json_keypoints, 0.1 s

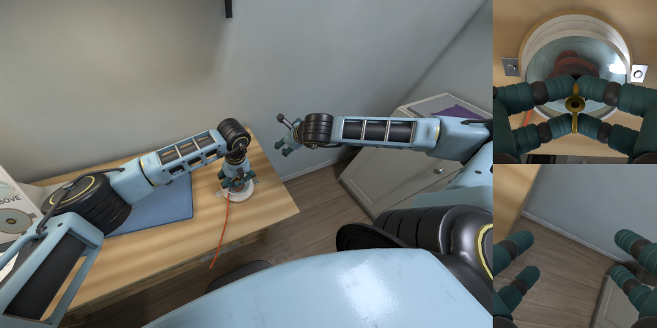R 482 -337 111, 62 -16 -76, 34 -82 45, 66, tips 19 -41 126, 19 41 125, -19 41 125, -19 -41 126. L 412 -107 47, 0 0 -100, 5 -100 0, 0, tips 19 7 108, 19 -7 108, -19 -7 108, -19 7 108. Base. Camera 122 -29 553, 56 -22 -80, -36 -93 0
{"right": {"points": [407.4, -318.4, 203.0, 467.6, -302.0, 91.9, 497.1, -372.8, 130.6], "thumb": [18.5, -41.5, 125.6], "index": [18.6, 40.6, 125.4], "middle": [-18.6, 41.4, 125.3], "ring": [-18.6, -41.5, 125.6]}, "left": {"points": [411.7, -107.2, 167.2, 412.6, -117.3, 47.3, 411.6, -97.4, 47.2], "thumb": [18.6, 7.5, 107.6], "index": [18.6, -6.6, 107.9], "middle": [-18.6, -7.0, 107.7], "ring": [-18.6, 6.8, 107.9]}, "base": [0.0, 0.0, 0.000]}

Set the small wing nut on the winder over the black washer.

{"right": {"points": [407.4, -318.5, 202.9, 467.5, -302.1, 91.7, 497.2, -373.0, 130.6], "thumb": [18.5, -41.9, 125.3], "index": [18.6, 41.6, 125.5], "middle": [-18.6, 41.9, 125.6], "ring": [-18.6, -41.9, 125.5]}, "left": {"points": [413.0, -107.2, 164.6, 414.0, -117.4, 44.6, 413.0, -97.4, 44.6], "thumb": [18.6, 0.4, 103.1], "index": [18.6, 6.1, 97.4], "middle": [-18.6, 6.0, 95.9], "ring": [-18.6, -5.5, 97.3]}, "base": [0.1, -0.1, 0.000]}
